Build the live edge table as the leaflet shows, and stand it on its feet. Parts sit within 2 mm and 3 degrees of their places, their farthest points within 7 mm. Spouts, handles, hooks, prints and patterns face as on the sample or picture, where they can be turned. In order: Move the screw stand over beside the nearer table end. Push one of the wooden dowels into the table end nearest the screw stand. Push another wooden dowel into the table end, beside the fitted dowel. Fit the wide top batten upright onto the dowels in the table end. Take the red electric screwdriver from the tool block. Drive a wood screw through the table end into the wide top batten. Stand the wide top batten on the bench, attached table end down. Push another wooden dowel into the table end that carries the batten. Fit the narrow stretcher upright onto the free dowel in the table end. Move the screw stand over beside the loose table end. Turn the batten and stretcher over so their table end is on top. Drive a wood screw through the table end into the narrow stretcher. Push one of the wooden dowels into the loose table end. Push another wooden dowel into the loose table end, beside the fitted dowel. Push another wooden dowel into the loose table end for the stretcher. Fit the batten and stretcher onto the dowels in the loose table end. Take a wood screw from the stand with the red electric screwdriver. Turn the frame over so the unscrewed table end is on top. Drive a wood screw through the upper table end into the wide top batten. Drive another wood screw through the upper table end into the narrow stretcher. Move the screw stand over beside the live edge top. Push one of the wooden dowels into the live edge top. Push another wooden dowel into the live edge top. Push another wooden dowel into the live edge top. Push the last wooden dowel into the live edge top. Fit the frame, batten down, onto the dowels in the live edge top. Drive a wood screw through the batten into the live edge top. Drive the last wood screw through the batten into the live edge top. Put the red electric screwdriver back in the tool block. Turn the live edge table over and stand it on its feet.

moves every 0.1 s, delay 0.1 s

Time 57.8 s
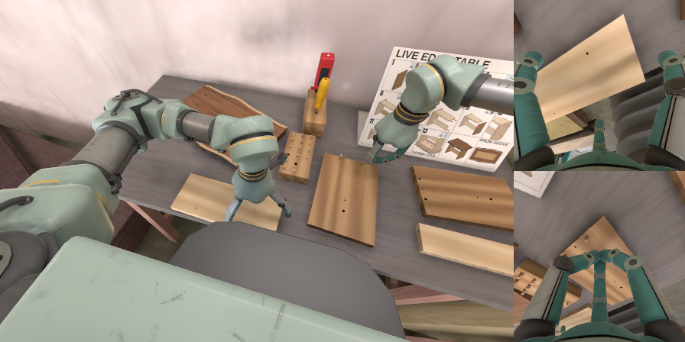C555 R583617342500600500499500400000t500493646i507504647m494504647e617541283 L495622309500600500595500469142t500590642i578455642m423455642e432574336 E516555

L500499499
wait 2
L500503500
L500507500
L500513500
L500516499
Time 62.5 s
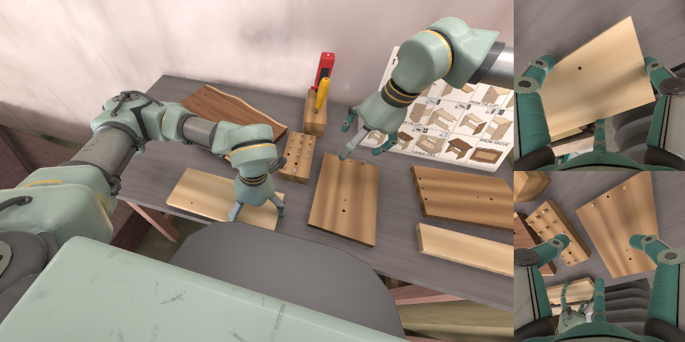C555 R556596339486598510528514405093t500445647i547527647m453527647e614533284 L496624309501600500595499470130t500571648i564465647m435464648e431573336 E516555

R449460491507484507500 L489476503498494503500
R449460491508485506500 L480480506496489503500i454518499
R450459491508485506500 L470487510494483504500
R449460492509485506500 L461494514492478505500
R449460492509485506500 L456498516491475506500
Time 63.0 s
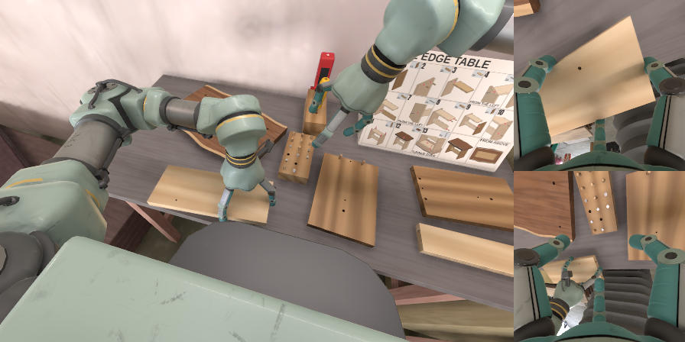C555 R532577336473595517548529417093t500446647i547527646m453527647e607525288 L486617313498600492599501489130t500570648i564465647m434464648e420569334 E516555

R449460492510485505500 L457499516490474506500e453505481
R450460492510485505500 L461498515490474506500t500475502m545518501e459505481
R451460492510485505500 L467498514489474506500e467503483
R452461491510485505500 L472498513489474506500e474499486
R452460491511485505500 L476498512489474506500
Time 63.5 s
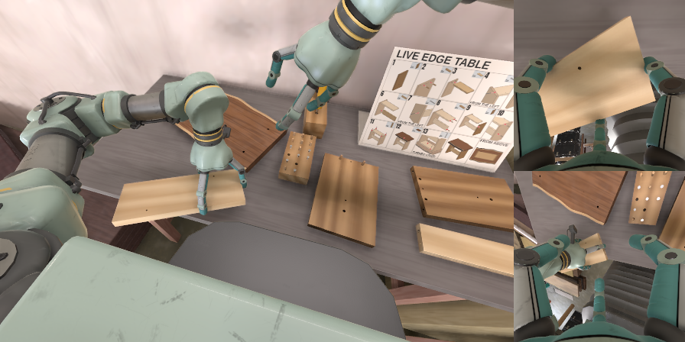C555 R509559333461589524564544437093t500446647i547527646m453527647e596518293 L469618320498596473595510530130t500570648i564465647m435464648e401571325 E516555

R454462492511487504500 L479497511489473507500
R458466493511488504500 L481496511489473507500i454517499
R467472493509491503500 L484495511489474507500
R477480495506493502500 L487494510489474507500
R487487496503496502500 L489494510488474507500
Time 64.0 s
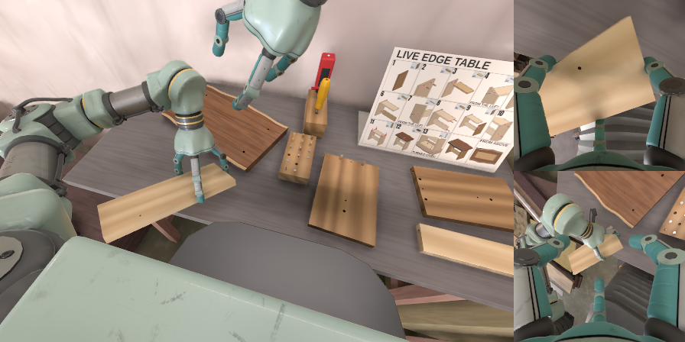C555 R490545330452583529571556456093t500446647i547527646m453527647e585511296 L460617325505590457573526563130t500570648i564465647m435464648e394571320 E516555

L490494510488474506500
L489493511487475506500t500476502i453516499
L489493511487475506500
L489492512487474506500
L489492512487474505500
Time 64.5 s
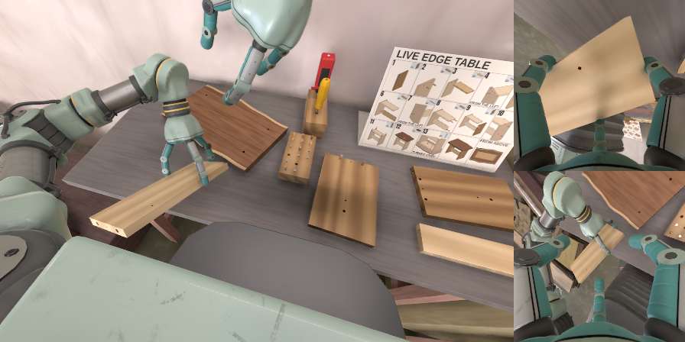C555 R489544330451582529571557458093t500446647i547527646m453527647e584511296 L455614330518581445539545580130t500570648i564465647m435464648e391572317 E516555

L489491513487474505500
L489491513486475505500
L491489514486475504500t500477502i452516499m545517501
L493489513486475504500
L495489513486475504500
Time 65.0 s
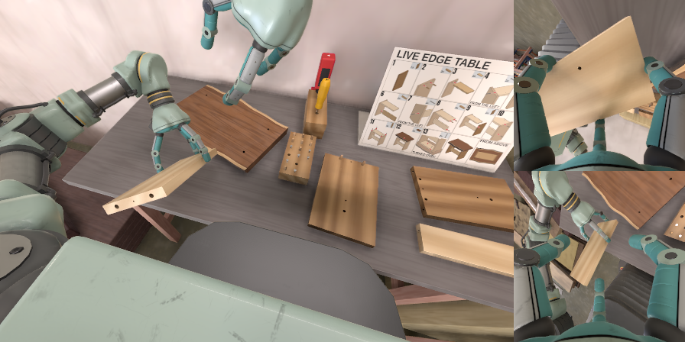C555 R489544330451582529571557458093t500446647i547527646m453527647e584511296 L451610338539570440499565576130t500571648i564465647m435464648e388573314 E516555

L497488513485475504500
L500488513485475503500
L503487513485475502500e503512498
L507486512485475502500t500478502i451515499m545516501
L511486510484476501500
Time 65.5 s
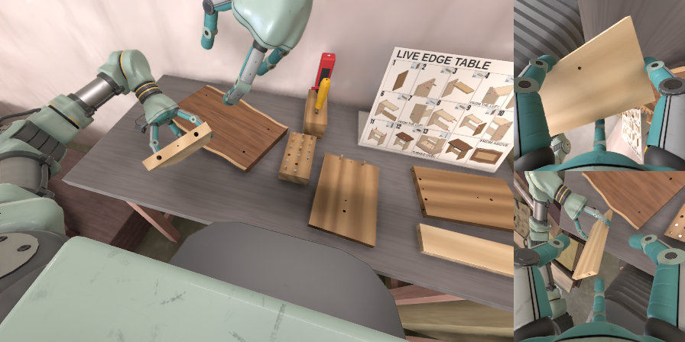C555 R489544330451582529571557458093t500446647i547527646m453527647e584511296 L451605344558560445472579555130t500571648i564465647m435464648e388577312 E516555

R501498498501500500500 L513486509485477501500
L513487508487479501500
L511489506490483501500
L508491503492488500500
L505494501495493499500
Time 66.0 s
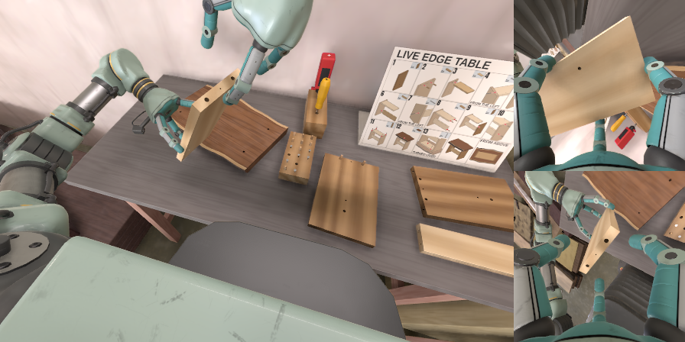C555 R489544330451582529571557458093t500446647i547527646m453527647e584510296 L457600349573551455457586527130t500571648i564464647m434464648e388582310 E516555

Lt500479502i451515498
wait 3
L501497498500500499500
Lt500480502m546515501
R502499497
hold
hold
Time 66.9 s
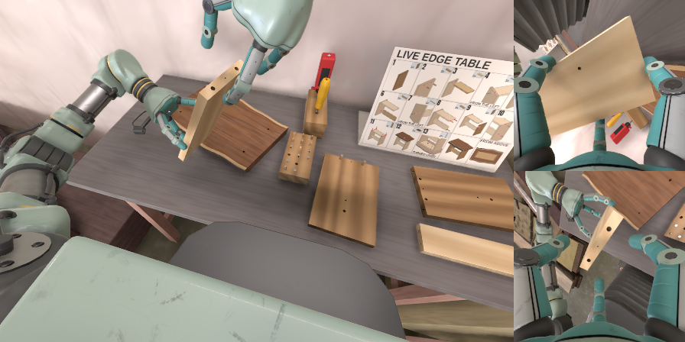C555 R489544330451582529571557458093t500446647i547527646m453527647e584510296 L457600349574550456457587525130t500571648i563464647m434464648e388582310 E516555

R501498498
hold
L500498499
R500500499 Lt500481502i450515498m546514500
R500502499
R498506501
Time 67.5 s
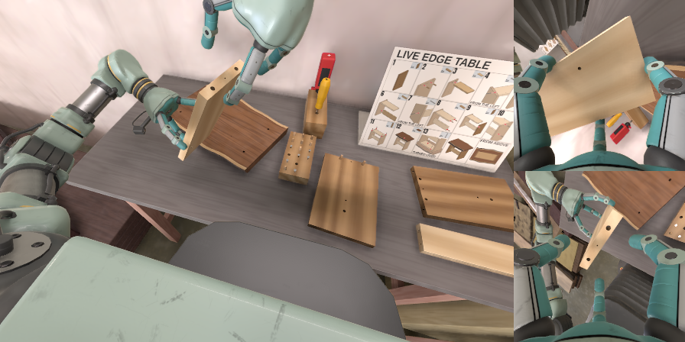C555 R489544330451582529571557458093t500446647i547527646m453527647e584511296 L457600349574550455457587525130t500571648i563464647m434464647e388582310 E516555

R495511503
R492518505
R488524506
R486526507
R485526507
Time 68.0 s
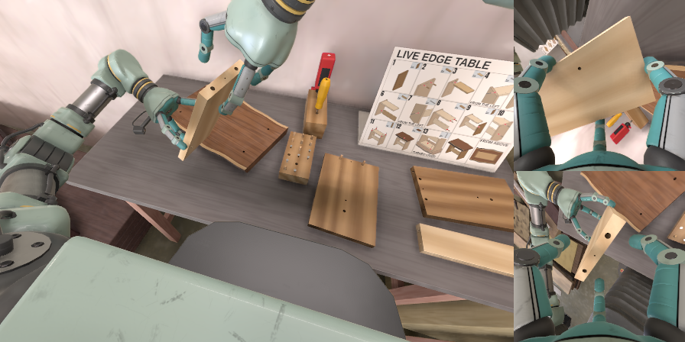C555 R484553333451582529571557458093t500446647i547527646m453527647e581516300 L457600349574550456457587525130t500571648i563464647m434464647e388582310 E516555

R485522507 Lt500482502i450514498m547513501
R486517507
R488511506
R490506505
R493502503
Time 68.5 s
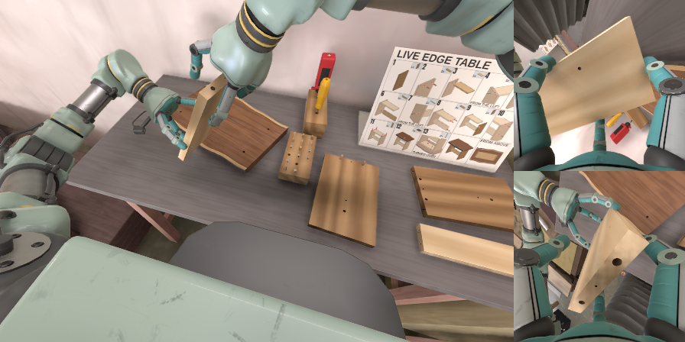C555 R478561337451582529571557458093t500446647i547527646m453527647e575520303 L457600349574550456457587525130t500571648i563464647m434463647e388582310 E516555

R495499502
R498499500 Lt500483502i449514498m547512500
hold
hold
hold
Rt500521500i497498500m503498500
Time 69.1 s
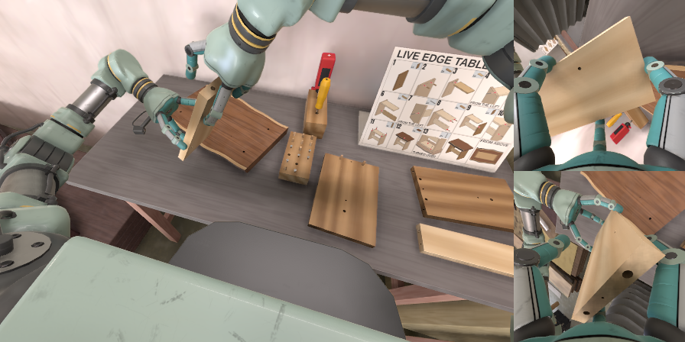C555 R476562338451582529571557458092t500447647i547527646m453527647e573521304 L457600349574550456457587525130t500571648i563464647m434463647e388582310 E516555

Rt500519504
Rt500528498
Rt500535487 Lt500484502
Rt500538479
Rt500532479
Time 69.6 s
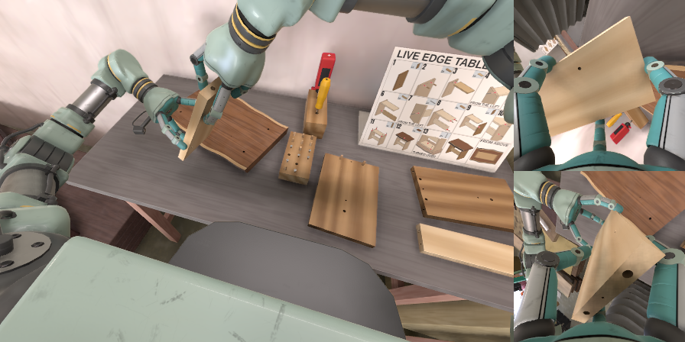C555 R476562338451582529571557458058t500492638i544525646m456526647e573521304 L457600349574550456457587525130t500571648i563464647m434463647e388582310 E516555

Rt500524481 Lm548511500
Rt500522481i499497500m501497500
R501498498t500522481i499492500m501492500
Rt500521481i498487501m502486500
Ri498481500m502480499
Ri497477500m504477499
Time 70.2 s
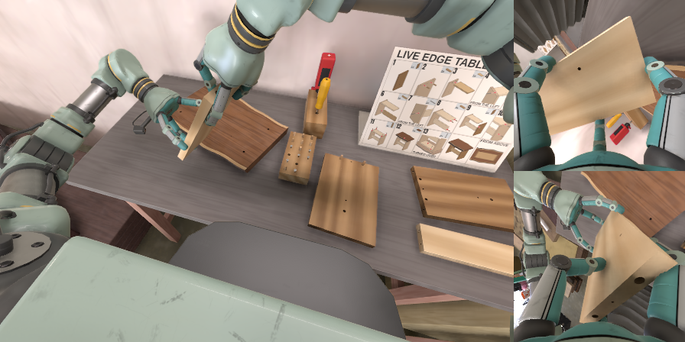C555 R476562338451582529571557458057t500502635i544530647m456530647e573521304 L457600349574551456456586526130t500571648i563464647m434463647e388582310 E516555

Ri494476499m506475499
L501498498500500499500t500489502i462516501m537513503
Lt500496501i487504503m512503503
Lt500501500i501499500m499499500
Lt500501500i502498500m498498500
Lt500502500i502498500m498498500
Lt500503501i502497501m498497500
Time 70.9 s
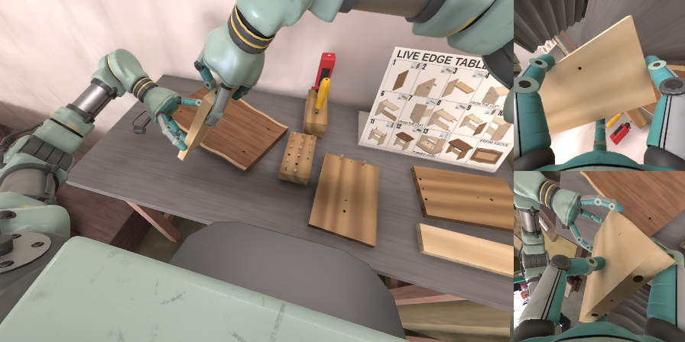C555 R476562338451582529571557458056t500502635i544529647m456529647e573521304 L457600349574551456456586526136t500574648i566463647m431463647e388582310 E516555

Lt500514496i510493496m490492494
Lt500519492i511493495m489492493
Lt500513493m493495495
Lt500504497
Li502499498
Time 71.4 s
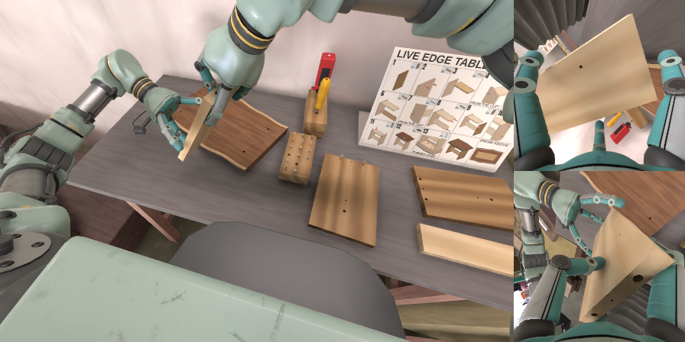C555 R476562338451582529571557458056t500502635i544529647m456529647e573521304 L457600349574550456457587526142t500592641i577456643m422455642e388582310 E516555

Li501499499
hold
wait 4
L500498498
L499497499
L496495501
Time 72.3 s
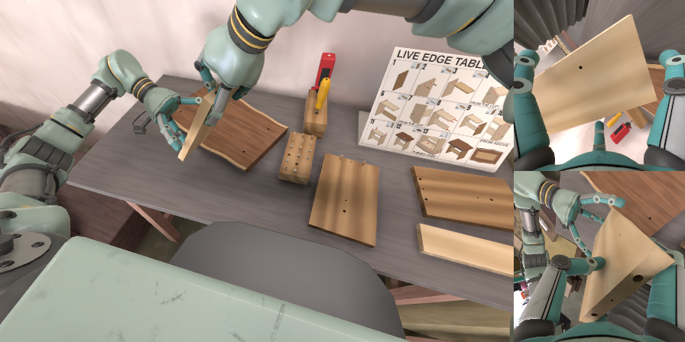C555 R476562338451582529571557458056t500502635i544529647m456529647e573521304 L457600349574550456457587526142t500590642i579455642m422455642e388582310 E516555

L492492504
L487489506
L485487508
L486489507
L490491504
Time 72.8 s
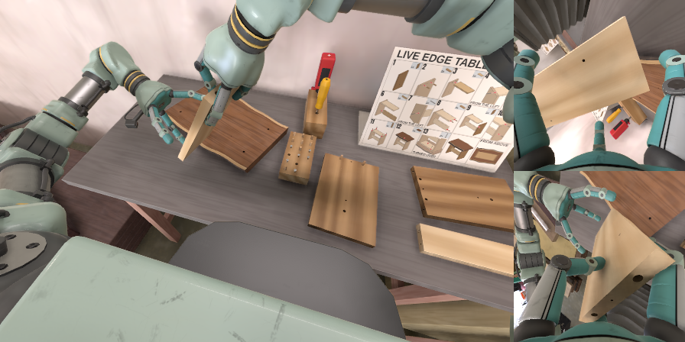C555 R476562338451582529571557458056t500502635i544529647m456529647e573521304 L451596353574550456457587526142t500590642i579455642m422455642e387578312 E516555

L495494501
hold
hold
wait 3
L502498497
L503498497
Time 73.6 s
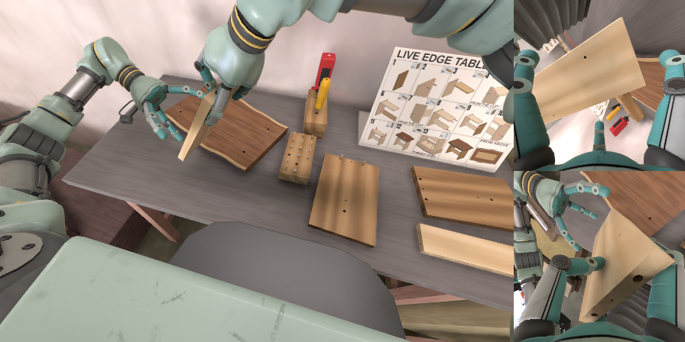C555 R476562338451582529571557458056t500502635i544529647m456529647e573521304 L450595353574550456457587526142t500590642i579455642m422455642e387576312 E516555

hold
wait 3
Lt500499501i499501501m501500501
Lt500496502i497502502m503502502
Lt500494504i494503504m506503504
Lt500493504i493504504m506504504
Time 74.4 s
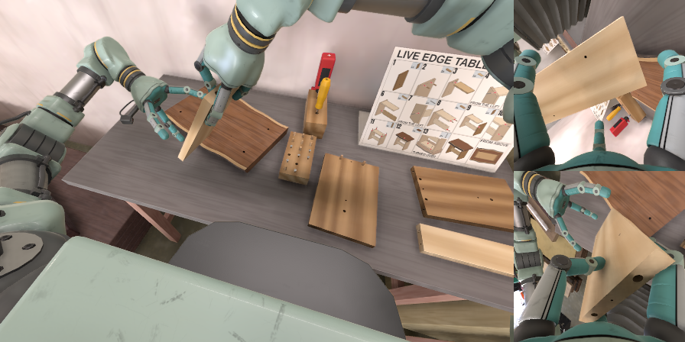C555 R476562338451582529571557458056t500502635i544529647m456529647e573521304 L450595353574550456457587526142t500587644i576456643m424456643e387576312 E516555

hold
Lm503502502
hold
hold
R506497499499502501500 L501496497
R512497499497504500500 L501492497
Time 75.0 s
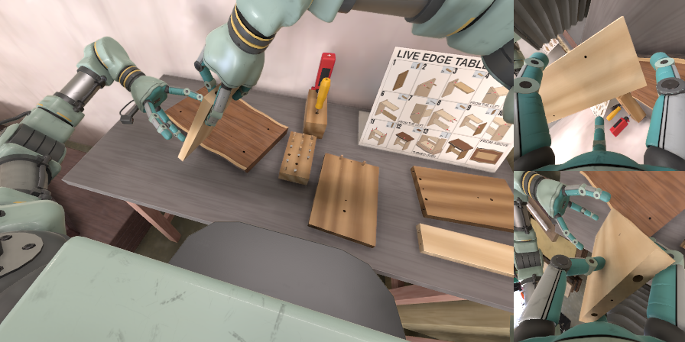C555 R477562338451582529571557458056t500502635i544529647m456529647e573521304 L450595353574550456457587526142t500582647i571459646m429459647e387576312 E516555

R522496501495507500500 L501489498
R530495502493510499500 L501488498
R540494504491514499500 L501489498
R546494504489517498500 L501490498
R550494505488518497500
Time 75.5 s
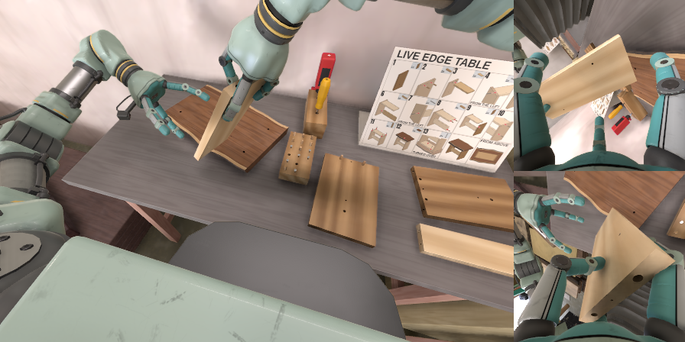C555 R493561340459588526561547436056t500502635i544529647m456529647e582519301 L450590353574550456457586526142t500582647i571459646m429459647e387575312 E516555

R550493505488519497500 L501496498
R550492504489519497500
R550493504489519497500
R550494504489519497500
R550494505490520496500
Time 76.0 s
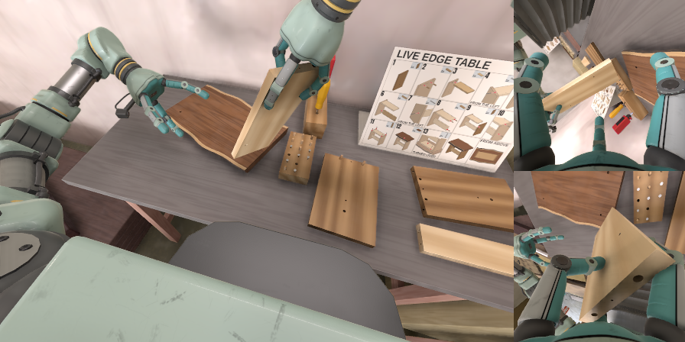C555 R517559343471594520539531413056t500501635i544529647m456529647e592515294 L450590353574550456457587526142t500582647i571459646m429459647e387574312 E516555

R550493505491520496500
R550494505491520495500
R550494505492520495500
R550494505492520495500
R550493505493521495500
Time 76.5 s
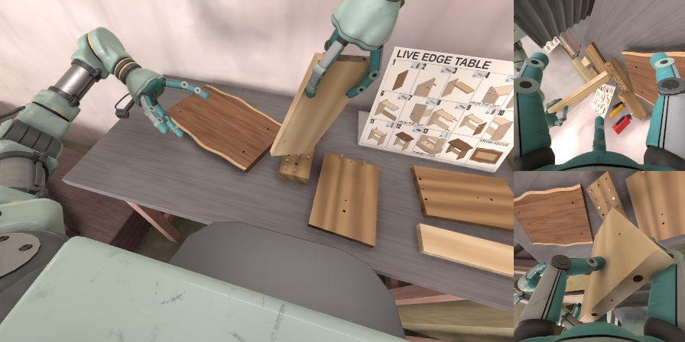C555 R538558346482597514514517402056t500501635i544529647m456529647e598511288 L450590353574550456457587526142t500582647i571459646m429459647e387574312 E516555

R550494505493521495500
R550494505494521494500
R550495505494520494500
R547495504495519494500
R544497504495518494500
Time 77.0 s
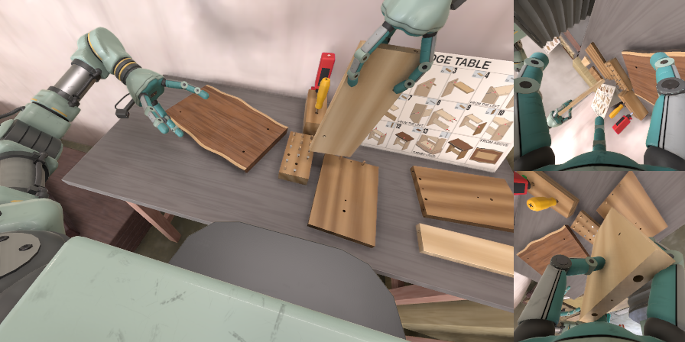C555 R561556349495600508482507402055t500501635i544529647m456529647e601507284 L450590353574550456457587526142t500582647i571459646m429459647e386574312 E516555

R536502503496515495500
R527507502497511496500
R516511500498507497500
R509512499
R503510498
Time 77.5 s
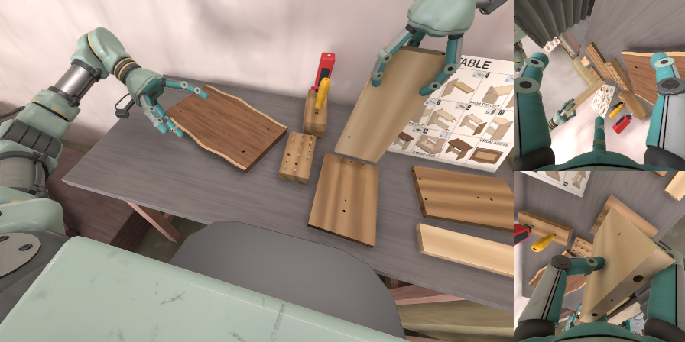C555 R572560350502600504466504406055t500501635i544529647m456529647e602508284 L450590353574550456457587526142t500582647i571459646m429459647e386574312 E516555

R501507498
hold
hold
hold
E498499
E481492
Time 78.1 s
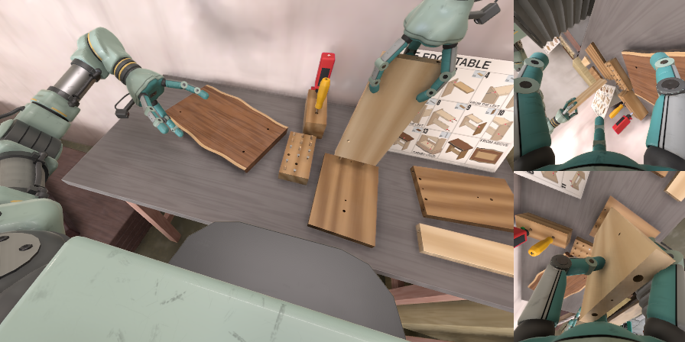C555 R572563351502600504467504406055t500501635i544529647m456529647e602510285 L449590353575550456457587525142t500582647i571459646m429459647e386574312 E515555

E452480
E419467
E397458
R501498498 E395457
E415464
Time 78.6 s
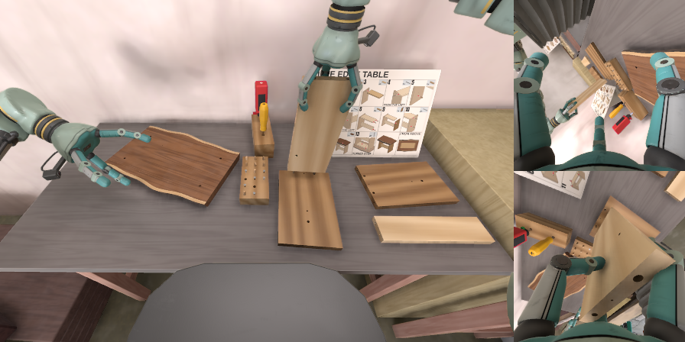C545 R514566368500600504510504401055t500501635i544529647m456529647e569513322 L402594318586550492450587505142t500582647i571459646m429459647e362578254 E490544

E448478
hold
hold
hold
hold
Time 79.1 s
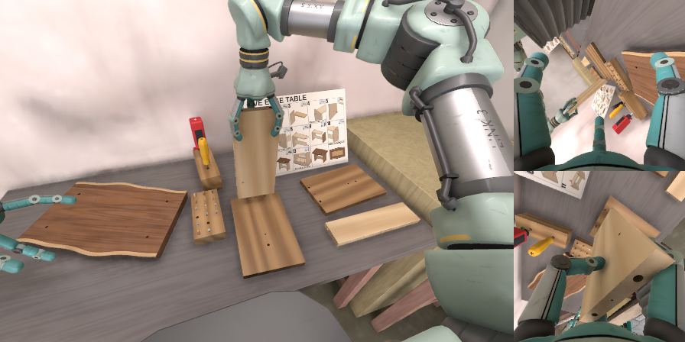C541 R496568369499600504523504403055t500501635i544529647m456529647e557515330 L391595304586550503450587498142t500582647i571459646m429459647e360579236 E483541

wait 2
R501499500
R501501503
R500503506
R500505508499501500500
R500505509
R501506509
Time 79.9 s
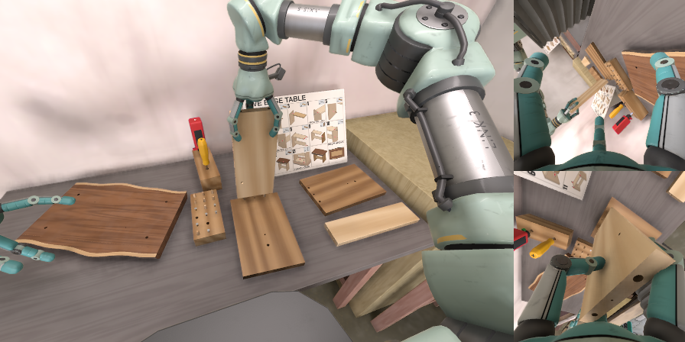C541 R495570372500600503522503403055t500501635i544529647m456529647e554516331 L391595304586550503450587498142t500582647i571459646m429459647e360579236 E483541

R501505506
R501504503
R501502500
R501502499
R501502498
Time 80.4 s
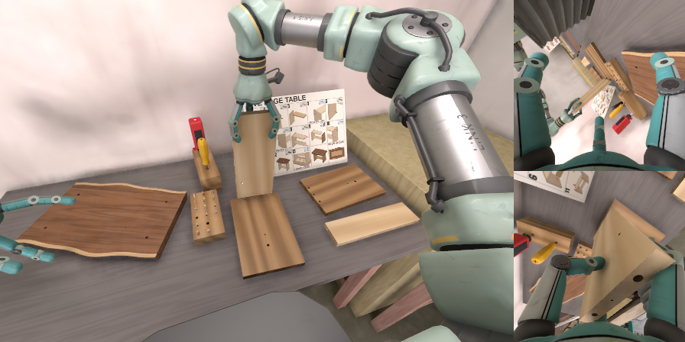C541 R495573374500600503522503402055t500501635i544529647m456529647e553518331 L391595304586550503450587498142t500582647i571459646m429459647e360579236 E483541

R502503499
R502503499
R502502499
R502502498
R501502499
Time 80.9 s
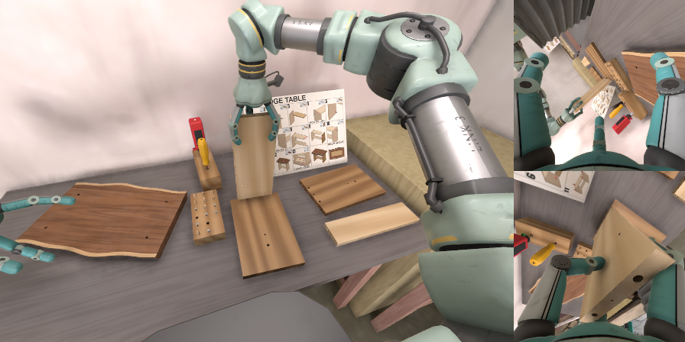C541 R495574374500600503522503403055t500501635i544529647m456529647e554519332 L391595304586550503450587498142t500582647i571459646m429459647e360579236 E483541

R501502499
hold
hold
R502504499
R502506499
R502509499
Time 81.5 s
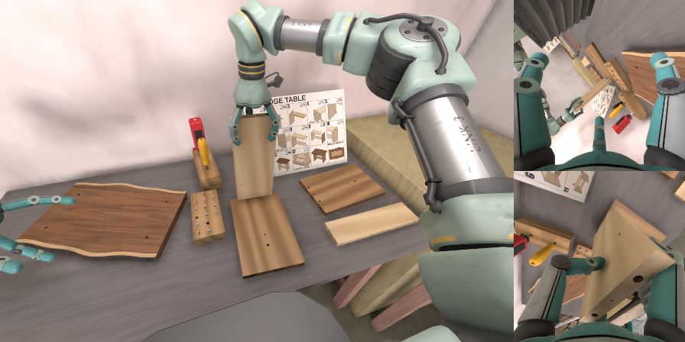C541 R495575374500600503522503403055t500501635i544529647m456529647e554520332 L391595305586550503450587498142t500582647i571459646m429459647e360579236 E483541

R502511499i500493498m501493498
R502513499i499490497m501490497
R502515499i500487496m501486496
R502517498i498481497m502480497
R502518498i496477499m504477499
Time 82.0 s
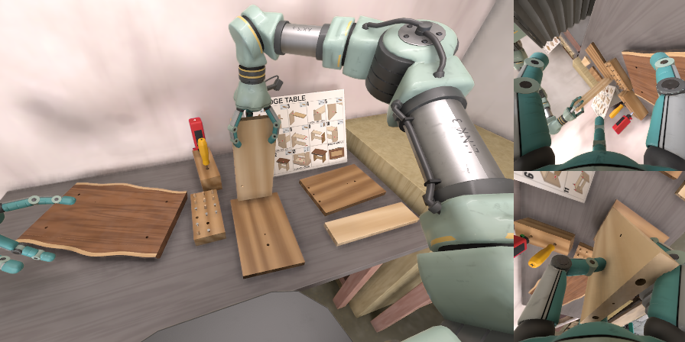C541 R495577375499600504522504403059t500503633i545531644m456531644e554521333 L391595305586550503450587498142t500582647i571459646m429459647e360579236 E483541

R502519498i494475501m506476501
R502519498
R502518498
hold
hold
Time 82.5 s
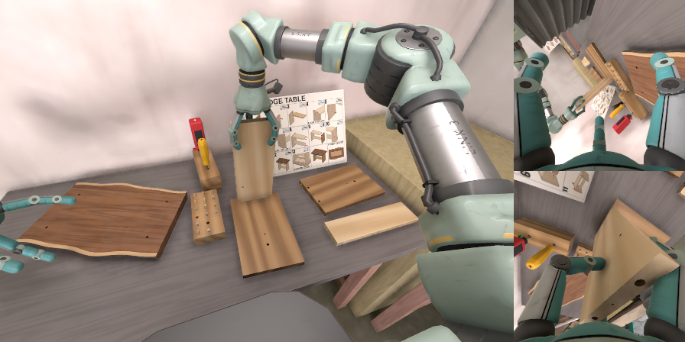C541 R494579375499600504522504402057t500502633i545529646m456530646e554522334 L391595305586550503450587498142t500582647i571459646m429459647e360580237 E483541

R502519499
R503522499
R503524498
R502526498
hold
hold
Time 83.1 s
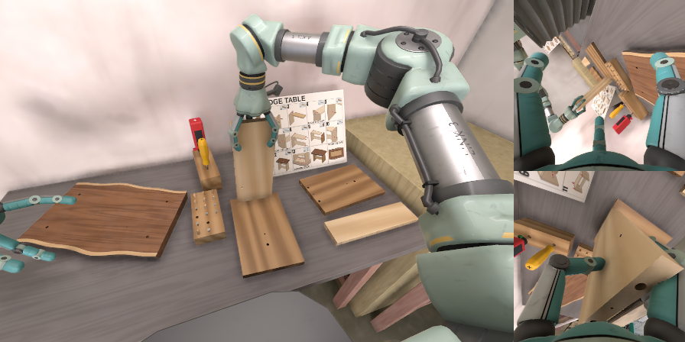C541 R494580375498600504522505402055t500501633i544528646m457529646e554523335 L391595305586550503450587498142t500582647i571459646m429459647e360580238 E483541

R503517499
R503511499
R503506500
R503501499
R503500499
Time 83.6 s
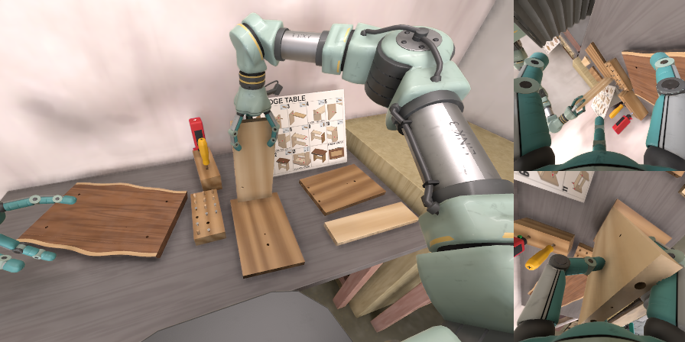C541 R494579375499600504522504402054t500501634i544528647m457529646e555522334 L391595305586550503450587498142t500582647i571459646m429459647e360579237 E483541

hold
hold
R503500498
R502498499
R502495499498500499500
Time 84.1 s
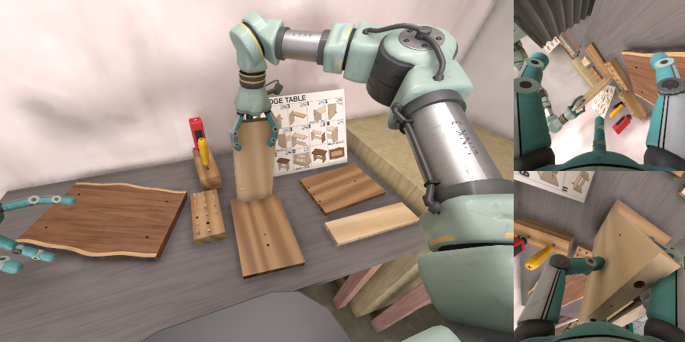C541 R495579374499600504522504402054t500501635i544527647m456529647e555522333 L391595305586550503450587498142t500582647i571459646m429459647e360579236 E483541

R502491499497500499500
R502484499
R502478498497500499500
R503474495
R505474494
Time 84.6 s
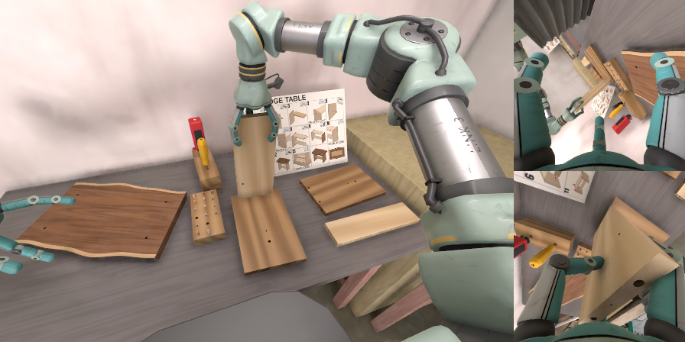C541 R495574374499600503522503402053t500500635i544526648m457528647e554519331 L391595304586550503450587498142t500582647i571459646m429459647e360579235 E483541

R512474491496500499500
R519478488
R526485485
R530494483
R528502484
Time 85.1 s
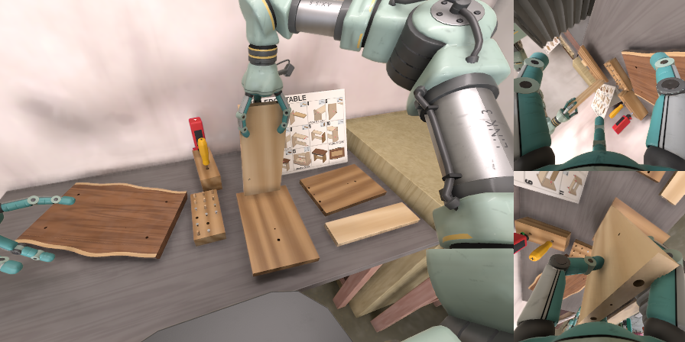C541 R503567369499600502522502402053t500500635i544526648m457528647e562514328 L391595304586550503450587498142t500582647i571459646m429459647e360579235 E483541

R522507486
R513510491497501499500
R507511495
R503509497
R502505498497500499500
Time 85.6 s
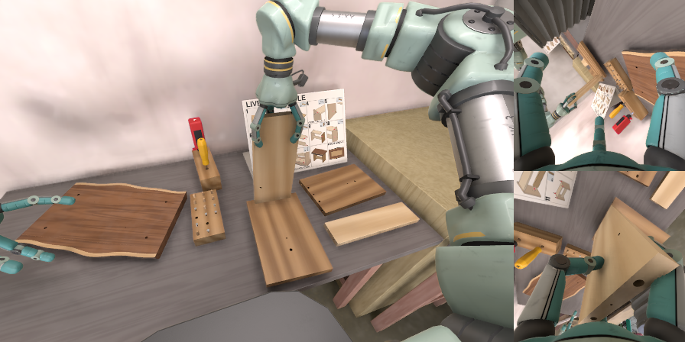C541 R509572366500600501521501402053t500500635i544526648m457528647e570517328 L391595304586550503450587498142t500582647i571459646m429459647e360579235 E483541

R501501498
R501498497497500499500
hold
R501496498496500499500
hold
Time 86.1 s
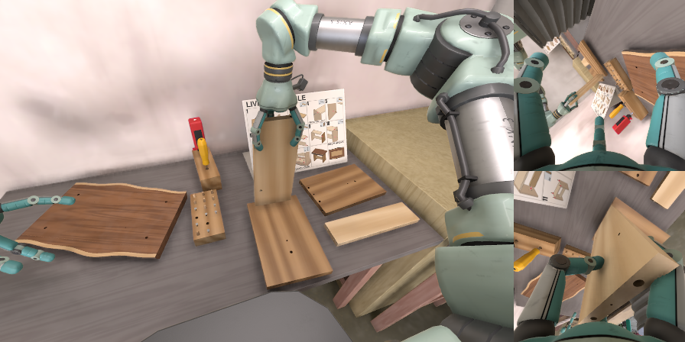C541 R509574366500600501521501402053t500500635i544526648m457528647e569518329 L391595304586550503450586498142t500582647i571459646m429459647e360579235 E483541

hold
hold
hold
R502496497
R502498497
R502501496498500500500
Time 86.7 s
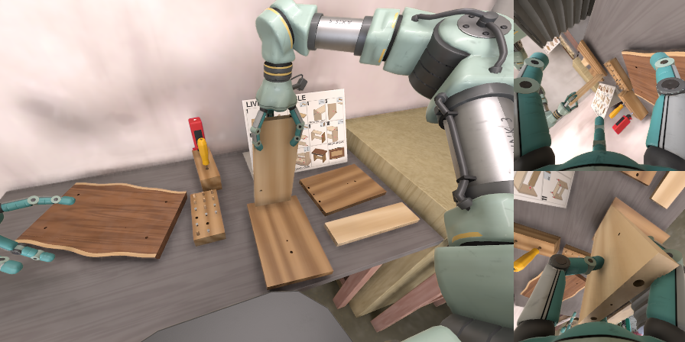C541 R509574366500600500521500402053t500500635i544526648m457528647e569518329 L391595304586550503450587498142t500582647i571459646m429459647e360579235 E483541

R501505496499500500500
R501508496500501501500
R501508496500501501500
R502507497
R502503497499500500500
